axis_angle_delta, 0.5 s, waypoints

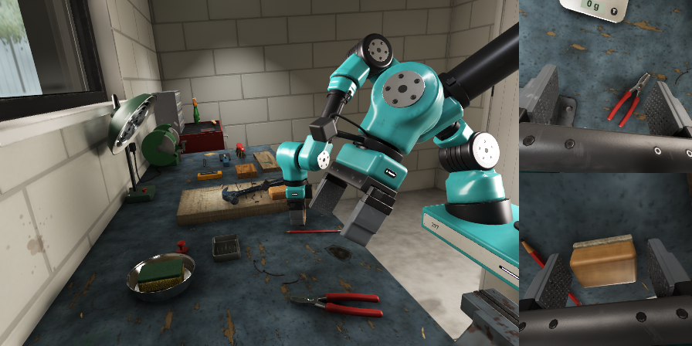R 614 -187 25, -3 1 -100, -35 -94 0, 83. L 687 297 241, 56 7 -82, 8 -100 -3, 94. Camera 849 689 441, -13 -95 -29, -98 16 -8

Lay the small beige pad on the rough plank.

right position: -0.1 0.0 -0.7; gripper: 3.4
left position: 0.0 0.0 0.0
